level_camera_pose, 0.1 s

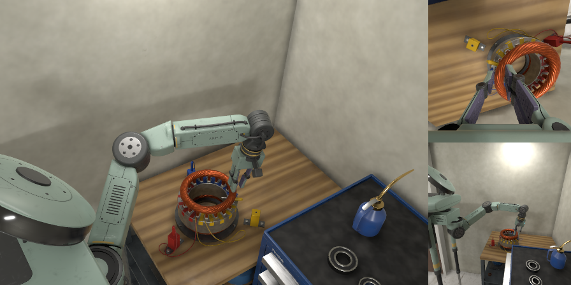R 123 1013 930, -17 98 1, -93 -16 -32, 22. Base. Camera 1989, 3 67 74, 100 -5 0
R531753482483598501407484468022 B500500500

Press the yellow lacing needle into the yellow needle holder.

R534754482476597501432484429022
